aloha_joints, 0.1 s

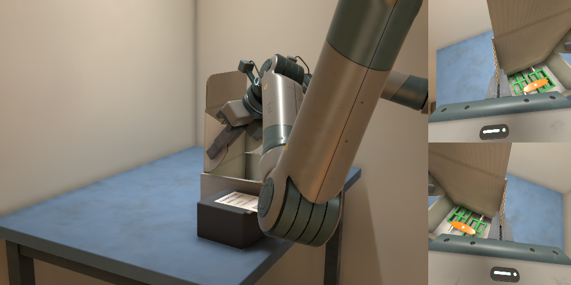R joints 38 9 -46 84 38 -60 -7, 715 90 139, 45 56 -70, 79 -62 1, 2. L joints 5 16 -18 125 -12 -89 39, 579 278 140, 66 24 -71, 34 -94 -1, 2. Torso joints 885. Base. Camera -422 738 412, 89 -41 -22, -42 -91 0
[0.082, 0.282, -0.317, 2.174, -0.214, -1.555, 0.681, 0.02, 0.669, 0.152, -0.804, 1.471, 0.657, -1.044, -0.117, 0.02, 0.885, 0.000, 0.000, 0.000]

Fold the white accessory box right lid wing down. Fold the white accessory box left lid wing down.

[0.091, 0.170, -0.358, 2.114, -0.461, -1.588, 0.796, 0.00, 0.577, 0.106, -0.771, 1.554, 0.395, -1.054, 0.112, 0.00, 0.885, 0.000, 0.000, 0.000]
